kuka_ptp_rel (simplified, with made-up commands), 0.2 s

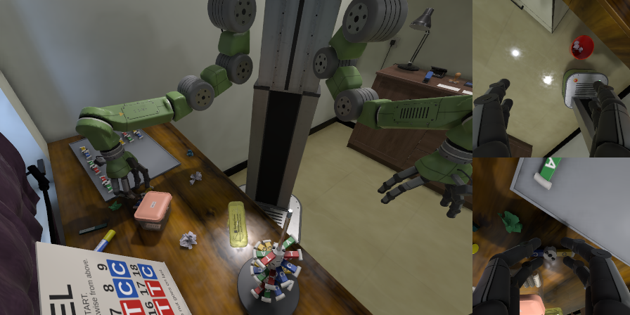R joints 35 -5 62 36 144 127 -83, 450 -409 31, -2 20 -98, -100 -8 0, 30, tips 18 -23 146, 18 23 147, -18 28 148, -18 -22 147. L joints 35 -35 83 71 105 165 160, 359 389 156, 0 0 -100, 0 -100 0, 126, tips 18 74 147, 18 -74 147, -18 -74 147, -18 74 147. Torso joints 693. Base. Camera 840 27 579, -76 -19 -63, -27 96 3

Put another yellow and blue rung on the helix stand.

R: PTP_REL {A1 0.06, A2 -1.47, A3 0.10, A4 2.42, A5 0.29, A6 -0.20, A7 4.97}
R: GRIP(30.1)
R: SET_middle({middle_x 0.0, middle_y -4.7, middle_z -1.1})
R: SET_ring({ring_x 0.0, ring_y -1.5, ring_z 0.0})
L: PTP_REL {A1 -0.05, A2 0.00, A3 -0.02, A4 0.02, A5 -0.02, A6 0.00, A7 0.04}
